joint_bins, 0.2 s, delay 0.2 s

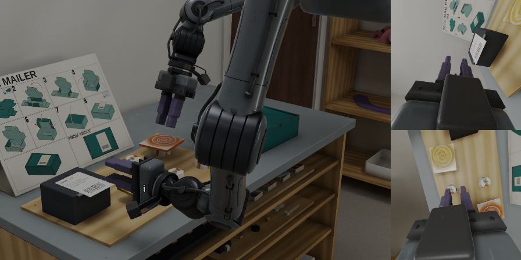R joints 62 17 -88 73 -56 -7 47, 495 28 1011, 0 42 -91, 100 0 0, 24. L joints -8 37 -60 83 68 8 -47, 411 294 994, 100 5 0, 0 0 -100, 26. Torso joints 738. Base. Camera -464 1110 1548, 58 -73 -36, -78 -63 1

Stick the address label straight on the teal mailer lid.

128 128 128 128 128 128 128 65 132 114 130 105 126 136 135 71 128 128 128 128
